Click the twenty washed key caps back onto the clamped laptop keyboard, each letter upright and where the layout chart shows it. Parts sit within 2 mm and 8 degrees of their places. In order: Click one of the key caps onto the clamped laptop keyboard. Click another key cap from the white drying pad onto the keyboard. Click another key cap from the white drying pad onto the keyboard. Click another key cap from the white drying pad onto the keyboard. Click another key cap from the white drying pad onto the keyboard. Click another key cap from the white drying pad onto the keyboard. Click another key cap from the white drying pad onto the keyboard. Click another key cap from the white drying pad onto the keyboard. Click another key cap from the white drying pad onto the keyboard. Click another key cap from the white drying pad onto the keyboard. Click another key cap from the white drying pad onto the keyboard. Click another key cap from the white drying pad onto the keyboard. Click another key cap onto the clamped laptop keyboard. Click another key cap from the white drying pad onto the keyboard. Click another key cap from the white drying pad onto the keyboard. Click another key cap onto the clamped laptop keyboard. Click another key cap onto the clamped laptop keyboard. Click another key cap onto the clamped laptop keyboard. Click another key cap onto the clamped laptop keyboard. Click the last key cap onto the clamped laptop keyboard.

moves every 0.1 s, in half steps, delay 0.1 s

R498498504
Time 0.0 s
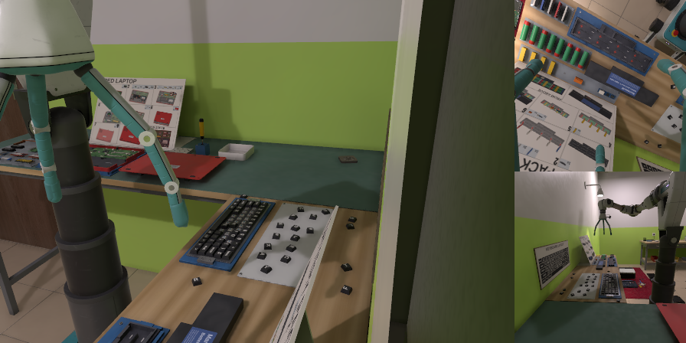C522 R455546329500600500538500592175t500404700i583548700m417548700e364487324

B501505504
B505518515
R503496506 B509534527
B511545536
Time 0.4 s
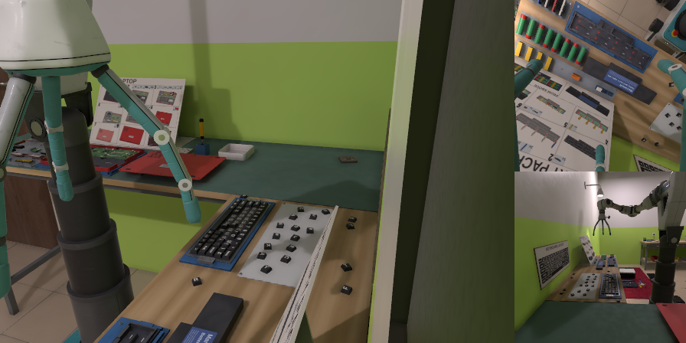C522 R460547333500600501536499593175t500404700i583548700m417548700e369487326

B511548538
B510542534
B507528523
hold
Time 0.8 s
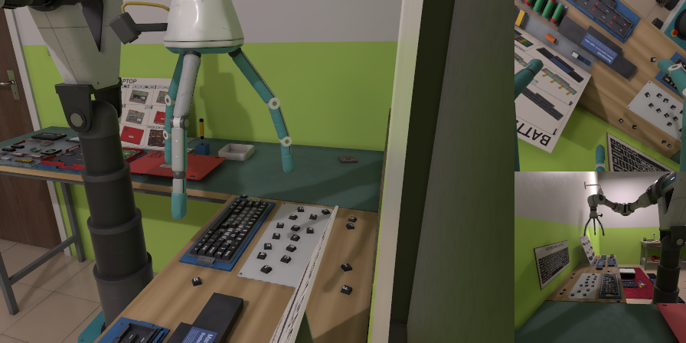C522 R487545362499600499526501597175t500404700i583548700m417548700e395487341

hold
hold
hold
hold
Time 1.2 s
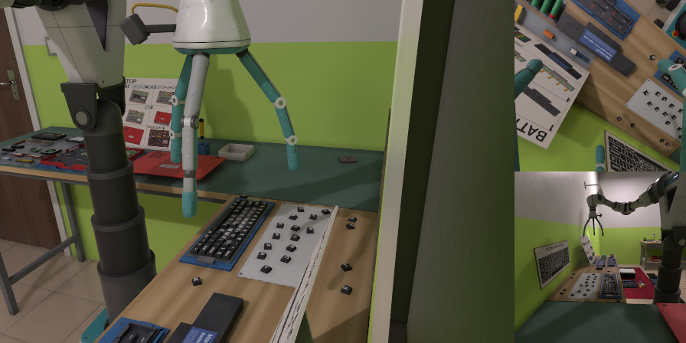C522 R486546359500600500525500597175t500404700i583548700m417548700e397486342

hold
hold
hold
R499496506
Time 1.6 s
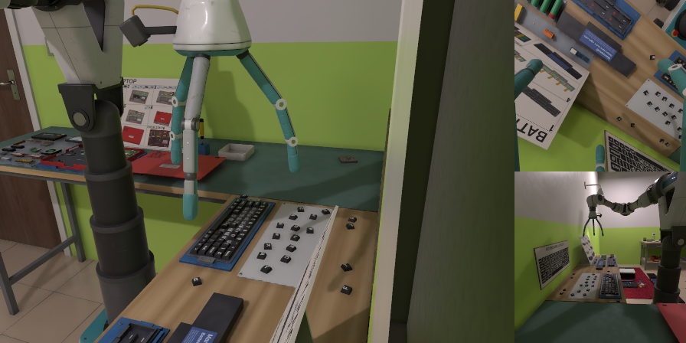C522 R487546361500600500525500597175t500404700i583548700m417548700e398487343

hold
hold
R504512516500508500500t500504500i497498500m503498500 B500500500
R512528535500516500500t500509500i492495500m508495500
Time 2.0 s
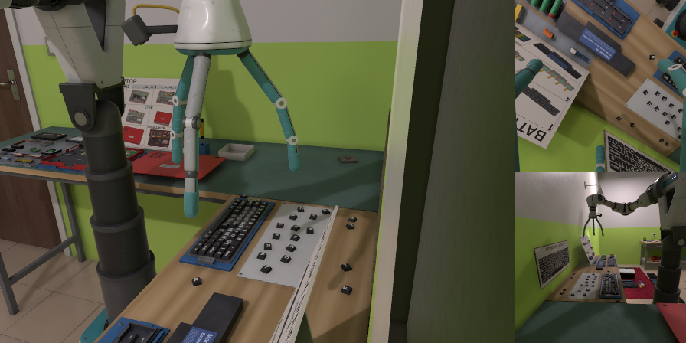C522 R487546361500600500525500597175t500404700i583548700m417548700e398487343

R518544554500524500500t500512500i490494500m510494500
R524556566500530500500t500511500i490495500m510495500
R527568577500538500500t500511500i490495500m510495500
R533580589500544500500t500511500i491495500m509495500
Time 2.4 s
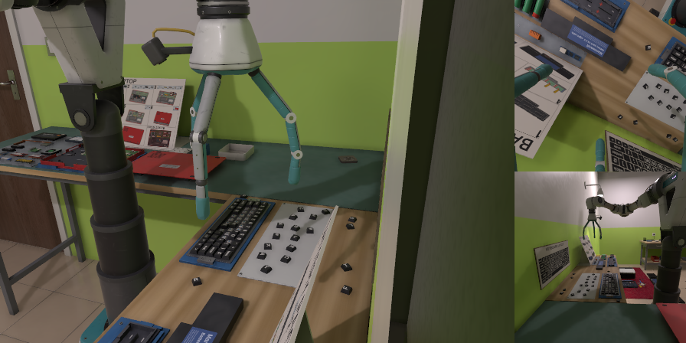C522 R490554368500600500538500593149t500419700i570541700m430541700e401490344

R536588596500548498500t500511500i491494500m509494500
R536592600500550498500t500511500i491494500m509494500
R536592600500550498500t500511500i490494500m510494500
R536592600500550500500t500511500i490495500m510495500
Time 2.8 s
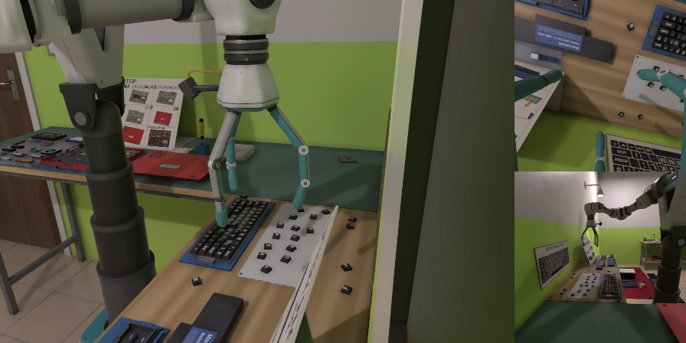C522 R496568383500600500560500580119t500435700i558533700m442533700e410498346

R538592600500550500500t500511500i490495500m510495500
R538592602500550500500t500511500i490494500m510494500e563564543
R536594602500550498500t500511500i490494500m510494500
R536592600500550498500t500512500i490494500m510494500
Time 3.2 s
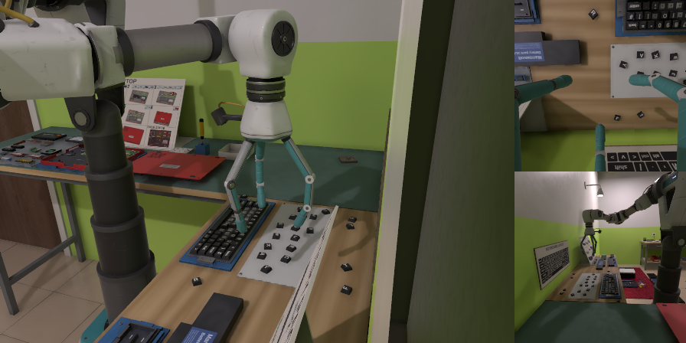C522 R502583398499600500580501560089t500450700i544526700m456526700e421509353

R536594600500550498500t500512500i490494500m510494500
R536592600500550498500t500512500i489494500m511494500
R536592600500550498500t500512500i489494500m511494500
R536590598500550498500t500513500i489494500m511494500
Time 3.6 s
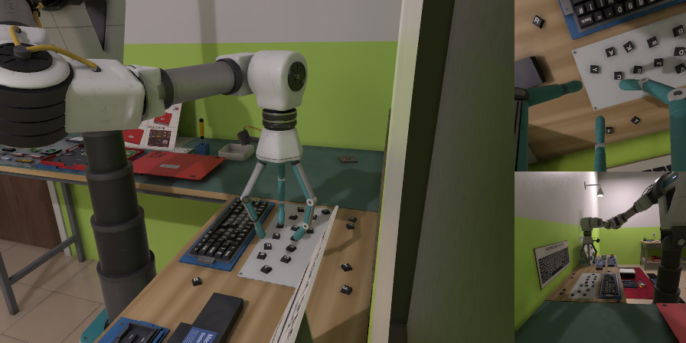C522 R508598414499600500593501536058t500466700i531518700m469518700e431520362

R533578591500546498500t500503499i497498499m503498499
R529564579500540498500t500504499i495497499m505497499
R521548560500530498500t500503500i496498500m504498500
R511538539t500504499i496498499m504498499
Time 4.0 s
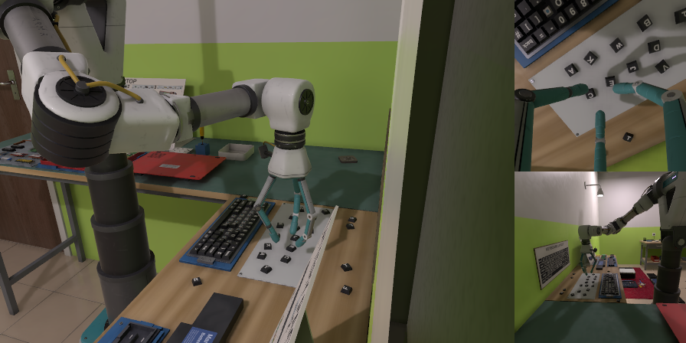C522 R514610428500600500599500512039t500475699i523513699m477513699e439530374

R504522520500510498500t500500501i500499500m501500500
R501510510t500502500i498498500m502498500
Ri497498500m503498500
Ri499500500m501499500
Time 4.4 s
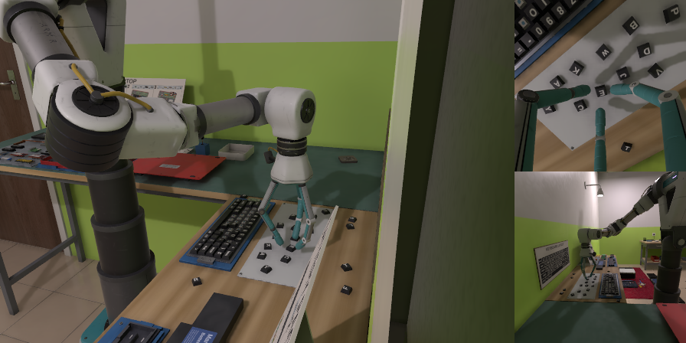C522 R515615431500600500600500506032t500478699i520511699m481511699e440534378

Rt500498501m499501501
hold
Rt500499500
hold
R498496502
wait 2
R496498504
R497504506498498500500
R495508509
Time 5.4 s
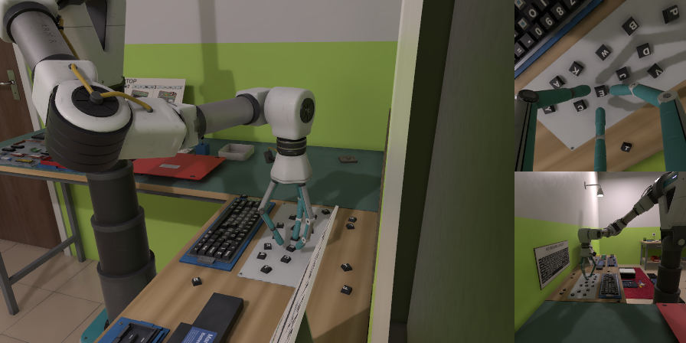C522 R515614431500600500600500506033t500477699i519511699m480512700e440534378

R497512506
R498512504500498500500
R498512504
R498512502e502498500
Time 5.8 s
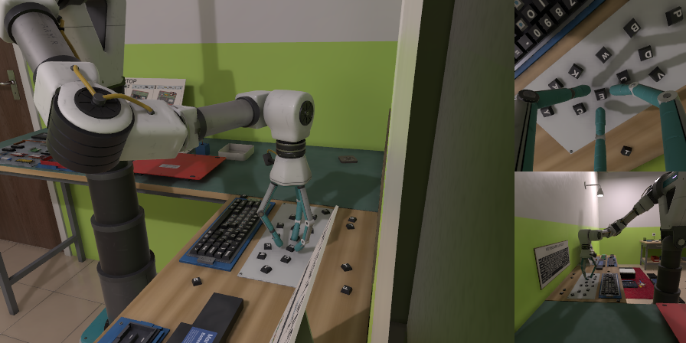C522 R514616432500600500600500507033t500477699i519511699m480512700e440535379

R498514502
R498514502
R498514502
R498498502
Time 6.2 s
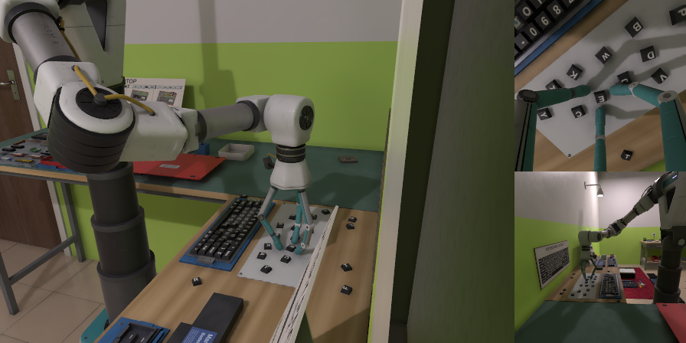C522 R514618432500600500600500507032t500477699i519511699m481511700e440535379

Rm499501500
Ri501500501
Rt500499500
hold
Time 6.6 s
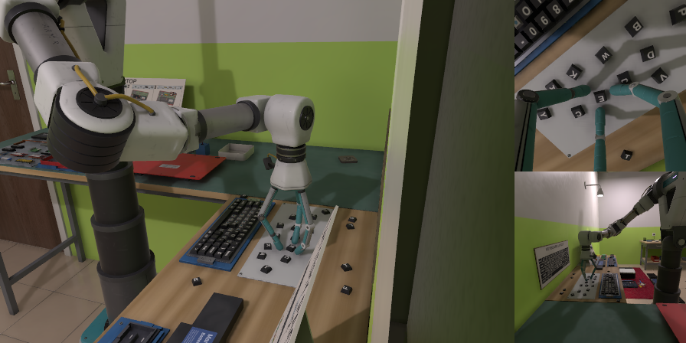C522 R515618432500600500600500507032t500477699i519511699m480511699e440535379

hold
R498500504t500504500i497498500m503498500
R499502506t500509500i496497500m508496500
R499502506500502500500t500510500i496497500m509495500
Rt500504500i496498500m504498500
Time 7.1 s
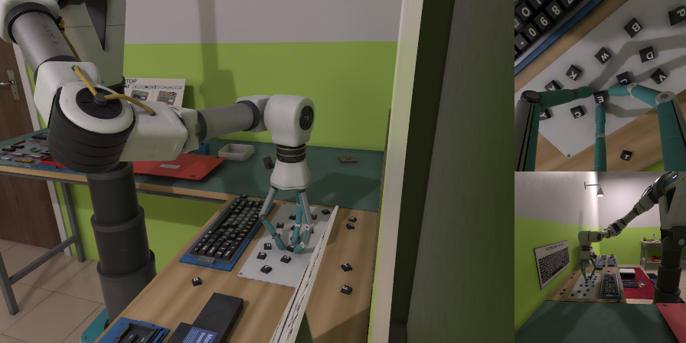C522 R515618432500600500600500507023t500483699i517510699m485509699e440535379

Rt500503500i496498500m502498500
Rt500499500i496498500m499500500
Rt500503499i498499499m503498499
Rm504497499
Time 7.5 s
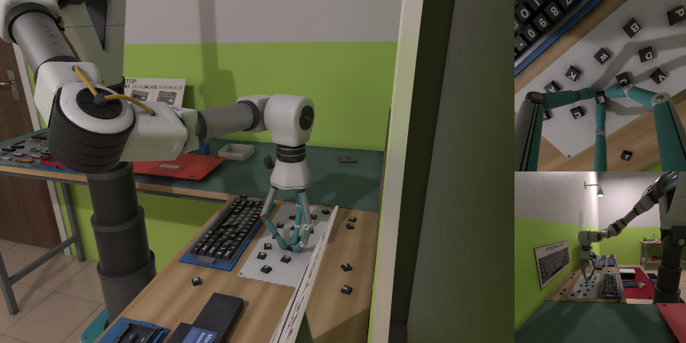C522 R515618432500600500600500506016t500486699i512507699m487508699e441535379

R496492502i499499499
R495476507500498500500
R485464524500494500500m503496499
R470458550500488500500
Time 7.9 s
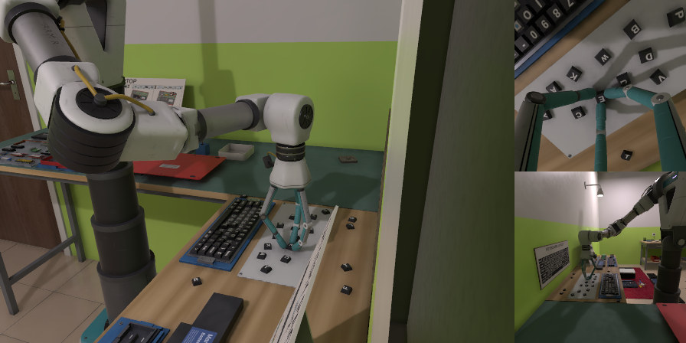C522 R514617433500600500600500507014t500486699i512506698m489508699e440535379

R449462581500480500500
R432468609500474500500
R420476626500468502500
R417484635500466502500
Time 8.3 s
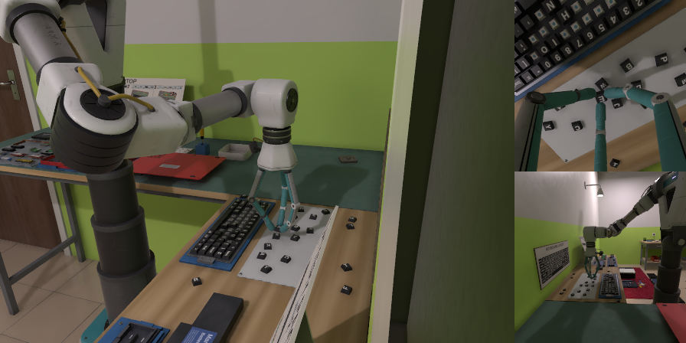C522 R507611445500600500598500517014t500486699i512506698m489508699e441535380

R421496628500468500500
R427508617500472500500
R440518592500478500500e511524541
R459524561500484502500
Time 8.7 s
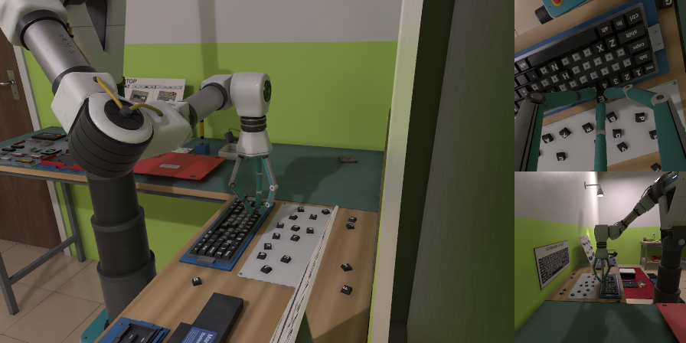C522 R494611465500600500594500534014t500486699i512506698m489508699e443540388

R479522531
R491516513
R496508504
hold
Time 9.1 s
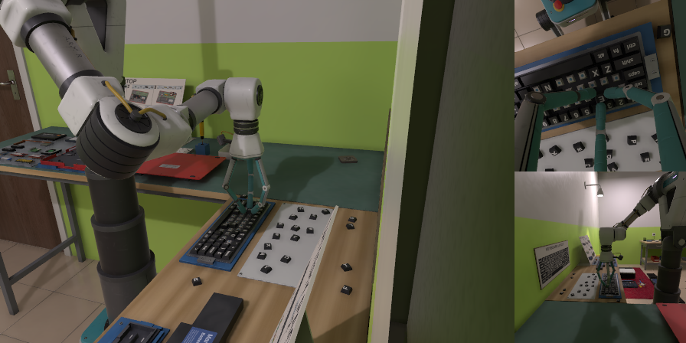C522 R491615470499600500592501539014t500486699i512506698m489508699e444543392

hold
hold
R498498500500502498500
R498498498500504498500
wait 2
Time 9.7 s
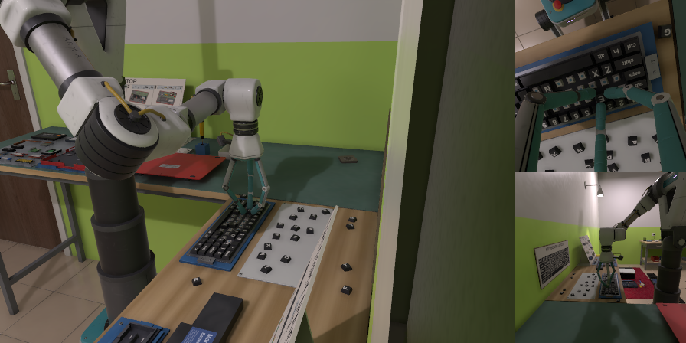C522 R491615470500600500592500538014t500486699i512506698m489508699e444543392

R498498502500502500500
hold
R498498502m502496499
hold
Rt500501500m501498500
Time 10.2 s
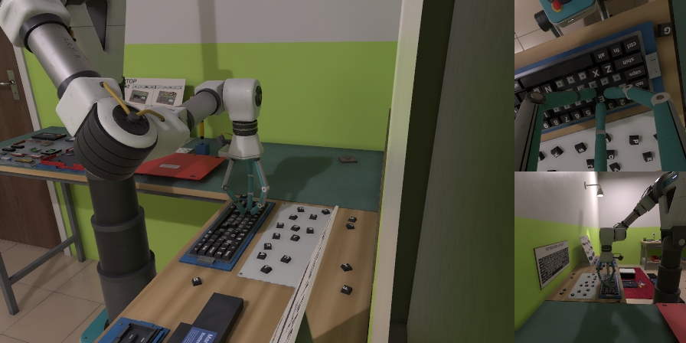C522 R491615470500600500593500537014t500486699i512506698m489507699e443543391

Rt500501500m500501500
Rt500499500i501501500m500501500
Rt500498500i502501500m499501500
Rt500497500i503502500m498501500
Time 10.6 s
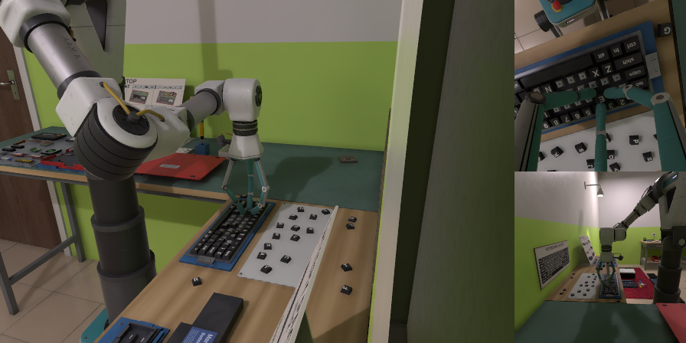C522 R491615470500600500593500537015t500486699i512506698m488509700e443543391

Ri502501500m498501500
Rt500498500i502501501m497501500
Rt500498500
Ri502501501m498500500
hold
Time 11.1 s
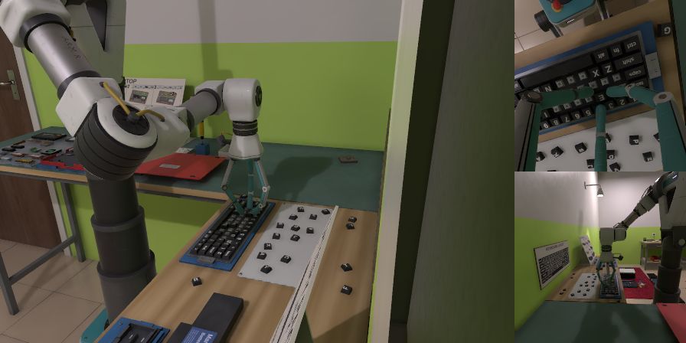C522 R491615470500600500593500537024t500481699i516509699m484510700e443543391

hold
R500496502t500505500i496498500m505497500
R502492504
Rt500505500i496498500m505497500
R500492504t500505500i496498500m505497500
Ri496498500m505497500
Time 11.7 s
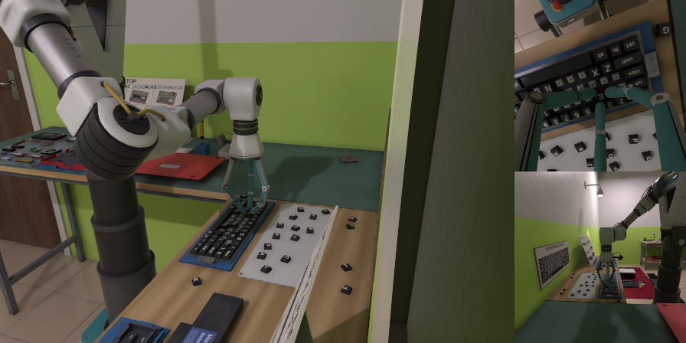C522 R491614470500600501593500537014t500486699i512507699m489507700e444543392

R498500502t500505500i496498500m505497500
R498506502t500505500i496498500m505497500
R498512502t500505500i496498500m504497500
R498516502t500505500i496497500
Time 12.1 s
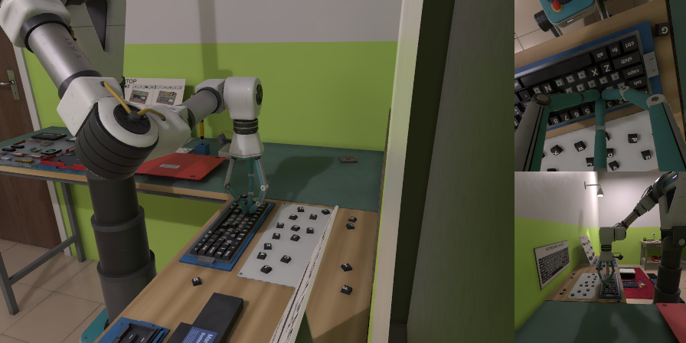C522 R491614470500600500593500537003t500492699i508505699m494504700e444543392

R498516502t500501500i499499500
R498518502t500511496i487492494m514492494
R498516502t500521490i474486486m527485486
Rt500528487i467481481m535480480
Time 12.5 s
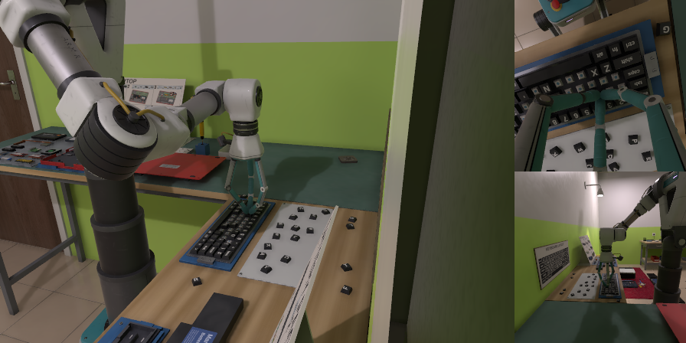C522 R491615470500600500593500537000t500494700i506503700m495502700e444543392

Rt500522491i473486486m528484486
Rt500516494i480490491m521488491
Rt500510497i487494495m514492495
R498502498t500508497i490495495m511493495
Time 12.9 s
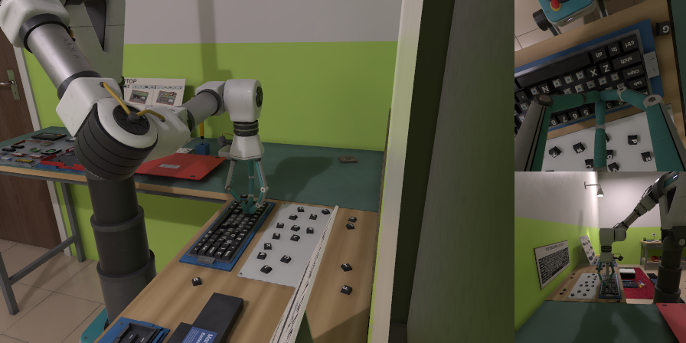C522 R491615470501600500593499537000t500496699i505502699m497502699e444543392

R500482496t500497499i500500498m500500498
R515470472498492500500t500486501i511507500m488507501
R541466435498482500500t500483501i514509501m484509501
R564478398498474500500
